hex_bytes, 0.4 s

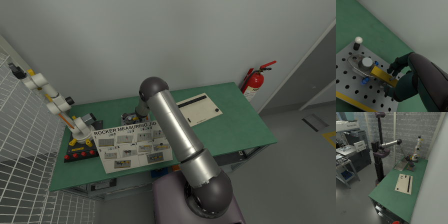R -205 853 601, -4 100 1, -30 -2 96, 29, tips 15 25 124, 24 69 125, 6 69 125, -10 40 64, -22 39 57. Base. Head -11 53. Camera 927, 0 80 60, 100 0 0

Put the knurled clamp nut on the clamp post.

7E57F877F800800800B188008008008008008008008008008008008137FD7FF80C800800800800800
